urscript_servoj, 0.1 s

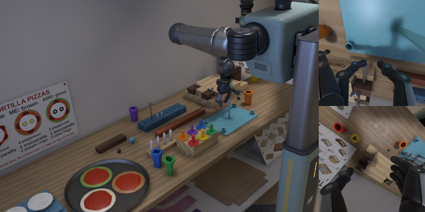R joints 135 57 -131 113 -80 20 10, 473 -354 320, 0 0 -100, -64 77 0, 90, tips 0 -54 145, 23 53 146, 0 53 146, -23 53 147. L joints 89 2 -121 111 -57 -25 107, 383 -51 64, 20 -13 -97, -1 99 -14, 25, tips 0 22 145, 23 -103 129, 0 -21 147, -23 -102 129. Torso joints 872. Base. Camera -667 1262 949, 68 -56 -47, -66 -74 -8
servoj([2.3617, 0.9886, -2.2815, 1.9738, -1.3984, 0.3574, 0.1676]) # right
rq_move(73) # right
set_thumb([0.000, -0.054, 0.145]) # right
set_index([0.023, 0.053, 0.146]) # right
set_middle([0.000, 0.053, 0.146]) # right
set_ring([-0.023, 0.053, 0.147]) # right
servoj([1.5613, 0.0312, -2.1101, 1.9448, -0.9866, -0.4281, 1.8612]) # left
rq_move(204) # left
set_thumb([0.000, 0.022, 0.145]) # left
set_index([0.023, -0.103, 0.129]) # left
set_middle([0.000, -0.021, 0.147]) # left
set_ring([-0.023, -0.102, 0.129]) # left
set_torso([0.872])
set_base([0.000, 0.000, 0.0000])

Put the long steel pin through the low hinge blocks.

servoj([2.3595, 0.9899, -2.2824, 1.9750, -1.3963, 0.3546, 0.1682]) # right
set_middle([0.000, 0.054, 0.146]) # right
set_ring([-0.023, 0.052, 0.147]) # right
servoj([1.5666, 0.0419, -2.1148, 1.9137, -0.9670, -0.4073, 1.8203]) # left
rq_move(203) # left
set_index([0.023, -0.102, 0.130]) # left
set_ring([-0.023, -0.102, 0.130]) # left
set_torso([0.873])
set_base([0.000, 0.000, 0.0004])
